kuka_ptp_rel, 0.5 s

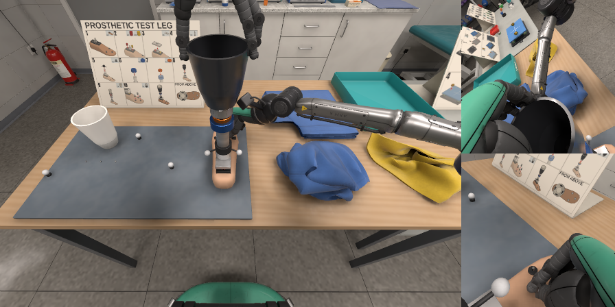R joints 86 38 -93 92 -93 34 -148, 542 18 860, -21 42 -88, 87 49 2, 0, tips 9 51 121, 18 48 125, 6 44 73, -10 41 66, -22 39 59. L joints 105 34 -65 92 116 -85 -23, 450 20 1150, -5 -3 -100, -2 100 -3, 90, tips 15 5 124, 21 -102 125, 4 -98 126, -12 -97 122, -28 -98 106. Torso joints 223. Base. Head 0 42. Camera 144 0 1269, 64 0 -77, 0 -100 0

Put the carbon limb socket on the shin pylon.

R: PTP_REL {A1 0.02, A2 0.02, A3 -0.01, A4 0.05, A5 -0.04, A6 0.00, A7 0.05}
L: PTP_REL {A1 -1.09, A2 -6.60, A3 1.80, A4 -9.75, A5 4.69, A6 -10.14, A7 -16.61}
L: GRIP(92.3)
L: SET_thumb({thumb_x 1.5, thumb_y 20.9, thumb_z -2.1})
L: SET_index({index_x -0.7, index_y -13.6, index_z -2.9})
L: SET_middle({middle_x 0.3, middle_y -11.0, middle_z 0.3})
L: SET_ring({ring_x 0.0, ring_y -2.2, ring_z 0.0})
